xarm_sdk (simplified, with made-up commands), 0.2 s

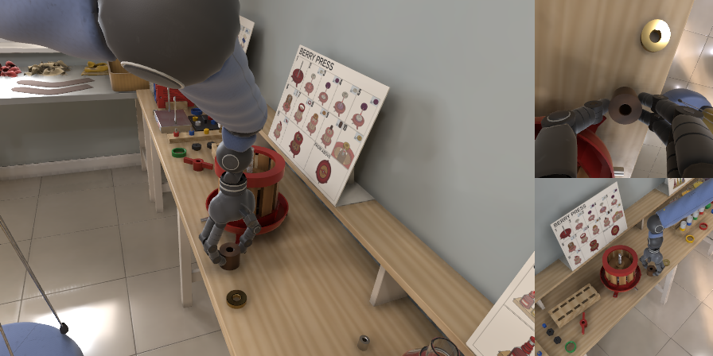R 646 -394 822, 0 0 -100, -100 -2 0, 42, tips 0 -32 176, 15 32 178, -15 32 178. Base. Camera 306 -1027 1452, 48 72 -50, 85 -52 8
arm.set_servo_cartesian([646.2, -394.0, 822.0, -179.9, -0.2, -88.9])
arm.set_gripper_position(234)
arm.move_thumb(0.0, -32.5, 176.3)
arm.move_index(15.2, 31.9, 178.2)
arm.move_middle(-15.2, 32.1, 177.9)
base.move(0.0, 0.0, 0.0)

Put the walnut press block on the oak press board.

arm.set_servo_cartesian([646.1, -393.9, 822.3, -179.9, -0.2, -88.9])
arm.set_gripper_position(150)
arm.move_thumb(0.0, -20.8, 173.2)
arm.move_index(15.2, 22.6, 176.0)
arm.move_middle(-15.2, 23.7, 176.1)
